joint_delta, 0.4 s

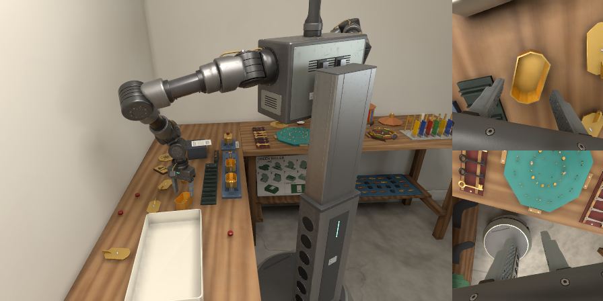R joints 107 50 -121 121 -69 1 -21, 440 -341 284, 0 0 -100, -1 -100 0, 40. L joints 64 75 -119 115 -40 -26 66, 265 470 67, 0 0 -100, 80 59 0, 70. Torso joints 901. Base. Camera -756 787 762, 80 -42 -43, -48 -88 -4

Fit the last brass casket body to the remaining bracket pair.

L453464496444557506476500 B500500500
